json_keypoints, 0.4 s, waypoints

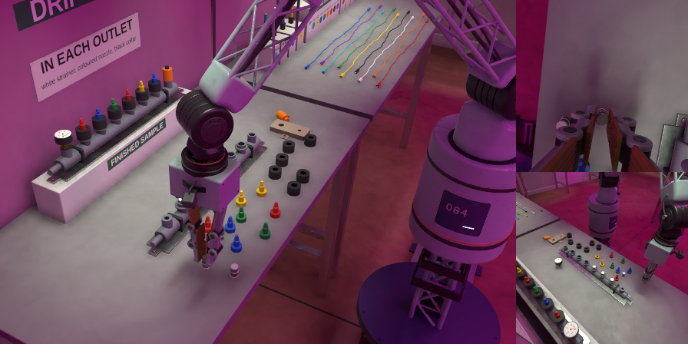R 704 -472 67, 0 -1 -100, 0 -100 1, 17. Base. Camera 1437 -3 919, -73 -35 -59, -46 89 4
{"arm": {"points": [703.4, -471.7, 187.3, 703.8, -454.2, 67.2, 704.0, -490.8, 67.4]}, "base": [0.0, 0.0, 0.000]}

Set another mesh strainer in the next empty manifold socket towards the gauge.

{"arm": {"points": [573.4, -533.9, 224.7, 573.5, -517.3, 104.7, 573.5, -551.2, 104.8]}, "base": [0.1, 0.0, 0.000]}
